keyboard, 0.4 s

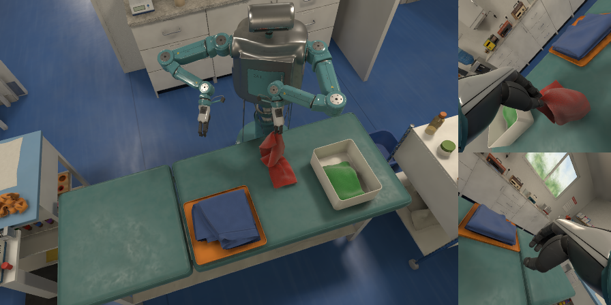R -213 1290 963, -8 92 -38, -19 -39 -90, 26, tips 15 27 124, 21 67 126, 4 68 125. L 154 1298 964, 0 100 0, -19 0 98, 0, tips 15 -40 125, 21 -54 127, 4 -55 126. Base. Camera 2253, -6 84 54, 100 7 0

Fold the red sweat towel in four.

R> x1 L> d2 r9 s6
